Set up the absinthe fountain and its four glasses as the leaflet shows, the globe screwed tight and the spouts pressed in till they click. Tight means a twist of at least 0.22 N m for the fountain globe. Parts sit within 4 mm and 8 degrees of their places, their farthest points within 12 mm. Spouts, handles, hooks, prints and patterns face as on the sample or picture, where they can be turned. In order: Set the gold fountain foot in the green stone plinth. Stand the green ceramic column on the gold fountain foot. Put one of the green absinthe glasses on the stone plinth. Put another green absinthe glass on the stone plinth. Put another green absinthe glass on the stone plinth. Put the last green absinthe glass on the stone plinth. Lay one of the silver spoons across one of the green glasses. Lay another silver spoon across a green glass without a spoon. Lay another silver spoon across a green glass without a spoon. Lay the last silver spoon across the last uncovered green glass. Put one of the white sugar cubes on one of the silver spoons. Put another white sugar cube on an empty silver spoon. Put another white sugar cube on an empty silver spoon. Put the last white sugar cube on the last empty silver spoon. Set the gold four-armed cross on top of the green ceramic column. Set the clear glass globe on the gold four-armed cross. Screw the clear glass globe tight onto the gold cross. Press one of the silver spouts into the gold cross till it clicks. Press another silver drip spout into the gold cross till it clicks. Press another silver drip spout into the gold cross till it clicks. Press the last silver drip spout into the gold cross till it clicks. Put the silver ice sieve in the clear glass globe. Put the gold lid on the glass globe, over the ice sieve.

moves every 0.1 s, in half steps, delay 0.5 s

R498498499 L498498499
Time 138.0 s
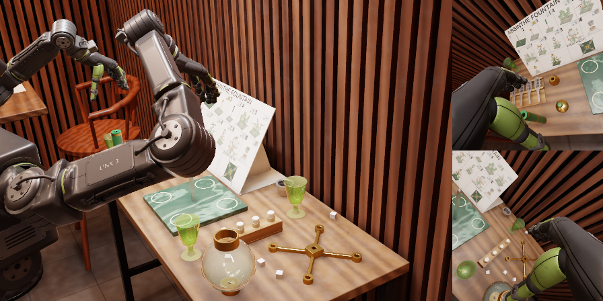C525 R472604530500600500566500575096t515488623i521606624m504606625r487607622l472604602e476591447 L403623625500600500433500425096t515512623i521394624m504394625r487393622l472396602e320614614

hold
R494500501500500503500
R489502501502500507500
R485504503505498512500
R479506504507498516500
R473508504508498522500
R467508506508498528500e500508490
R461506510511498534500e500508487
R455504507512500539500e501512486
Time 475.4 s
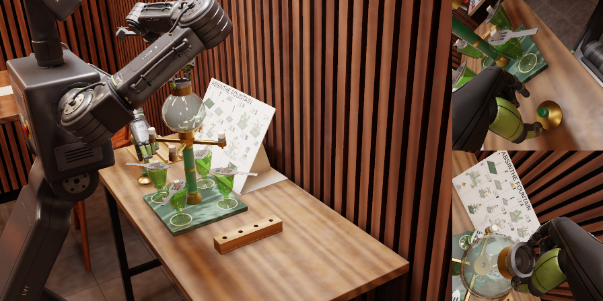C525 R461613603518598489551500586036t515510624i515577626m506545563r490543556l478541551e486557525 L416694646500600500451500587030t515484625i515422626m507456574r490460566l479461560e345607677

hold
hold
hold
R500498497
hold
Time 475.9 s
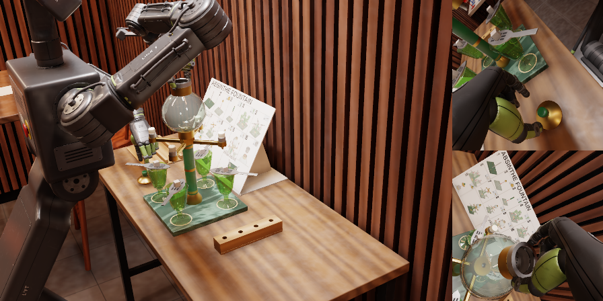C525 R462613603518598489551500586036t515510624i515577626m506545563r490543556l478541551e486557525 L416694646500600500451500587030t515484625i515422626m507456574r490460566l479461560e345607677

hold
Rt501511499 L500500497t500496500i500502500
R498500496t501505500i501494499 L500514497t500492500i500505500
R498502496500502500500t500499500i500501500 L498530499i500505500
R500500497t500498500i500503500 L497536497t500494500i500506500
R501496496t500496500i500505500 L498534499t500495500i500506500
R502478491t500490500i500514500m500499503r500498502l500499502 L500526497t500495500i500506500
R507464482502500501500t500491500i500511500m500499507r500499504l501497503 L500518497t500495500i500506500
R525474451503500503500t500497500m500499509r500498507l500498505 L498508496t500495500i500506500
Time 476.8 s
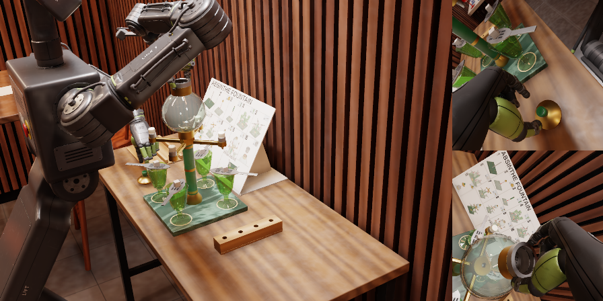C525 R461613603518598489551500586037t515509624i515578625m506545563r490543556l478541551e486557525 L416698646500600500451500587022t515478625i515426626m507456574r490460566l479461560e346608678

R544496417505500507500 Lt500495500i500506500
R558508395507500511500t500503500m500500505r500500504l500500502 Lt500494500i501506500
R560510389505498512500r500500502l501500502e522552356 Lt500494500i501507500
R557510389507498514500r500500502e505558349 Lt500496498i500505498
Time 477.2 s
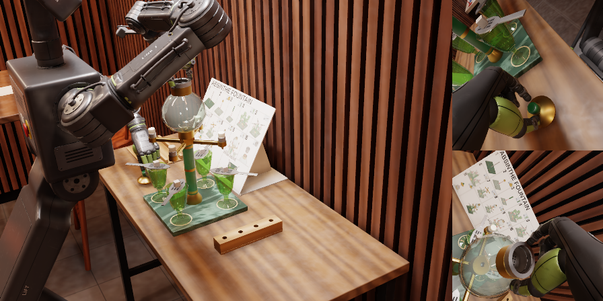C525 R462609602517598489551500586051t515501624i515590626m506544566r490542558l478540553e486556522 L416704646500600500451500587013t515472625i515433626m507456574r490460566l479461560e349610678

R554510389507500514500 Lt501492497i501508497m500500498r500500498l500500498
R551512390507500511500r500500502l500500502 Lt501487495i502512495m500500497r500500497
R550514388505500509500r500499501 Ll501500497
R547516386504500508500 Lm500500497r500500497
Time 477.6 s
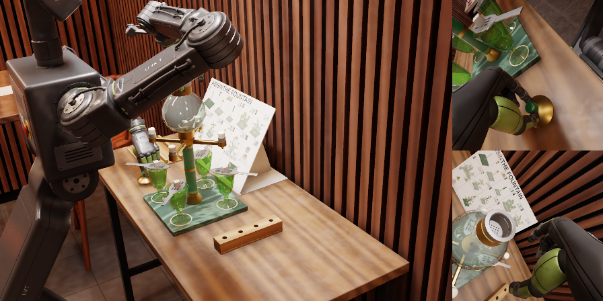C525 R473610582511599494551500586050t515502624i515591625m506543573r490541564l478539557e492564496 L416704645500600500451500587007t515469625i516438626m507456574r490460566l479461560e349610678

R542516385503500505500 Lm500500497r500500497l501499497
R535520384 Lm500500497
R525524384 Lm500500497r500500497l500500498
R515530383500500500500 Lm500500497l500500498
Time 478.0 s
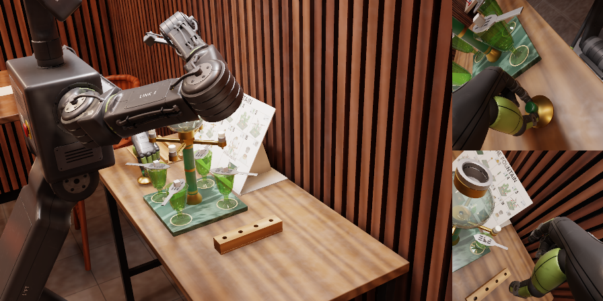C525 R485613558503600499551500586050t515503624i515591625m506543574r490541566l479539559e486580464 L416704646500600500450500587006t515468624i516439625m507456572r491460563l479461558e349610678

R506538386e389564437 Lm500500497r499500497l500500498
R496546394
R491550407 Lm500500497r500499498l500499498
R490548433
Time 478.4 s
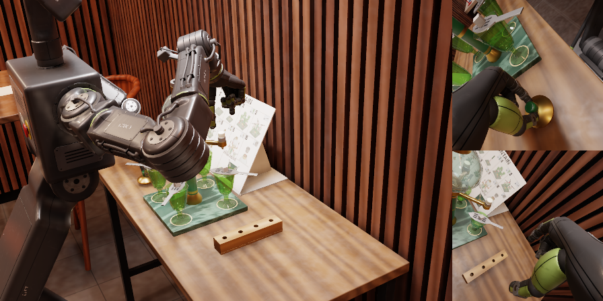C525 R492618533500600500551500586050t515503624i515591625m506543574r490540566l479539559e468595442 L416704645500600500450500587006t515468624i516439625m507456568r491460560l479460555e349610678

R494540457
R498522480 Lm500499499r499498499l500499499
R499506494500500500500
hold
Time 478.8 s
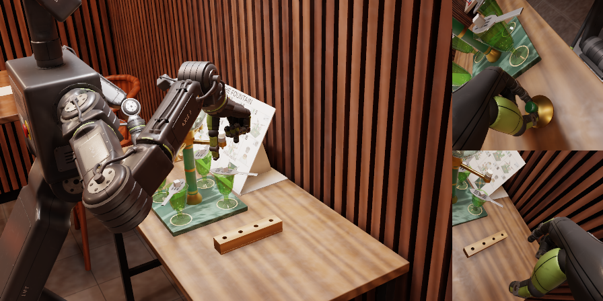C525 R492628510500600500551500586050t515503624i515591625m506543574r490540566l479539559e444608430 L416704645500600500451500587006t515468624i516438625m507456565r490460557l479460552e349610678

hold
hold
hold
hold
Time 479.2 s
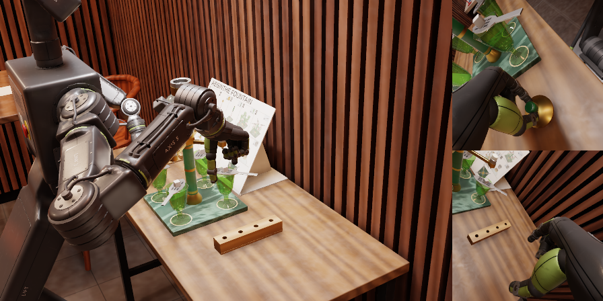C525 R491634504500600500551500586050t515503624i515591625m506543574r490540566l479539559e436611429 L416704645500600500451500587006t515468624i516438625m507455563r490458556l478458551e349610678

R502498501 L500500503
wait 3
L500480497
L505456494
L512430489
